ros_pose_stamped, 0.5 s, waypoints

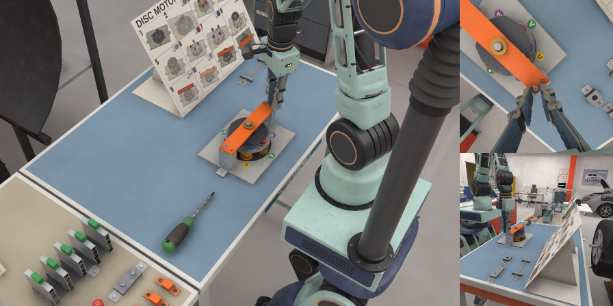R 332 -194 97, 0 1 -100, 87 -50 0, 18. Base. Camera -149 731 1039, 37 -55 -75, -82 -57 1
pose: {position: {x: 0.3323, y: -0.1939, z: 0.0969}, orientation: {x: -0.866, y: -0.500, z: -0.002, w: 0.002}}
gripper: {position: 0.0176}
base: {forward: 0.0000, left: 0.0000, turn_left: 0.000}

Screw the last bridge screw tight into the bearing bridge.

pose: {position: {x: 0.3329, y: -0.1932, z: 0.0963}, orientation: {x: -0.850, y: -0.527, z: 0.000, w: 0.002}}
gripper: {position: 0.0000}
base: {forward: -0.0001, left: -0.0002, turn_left: 0.000}
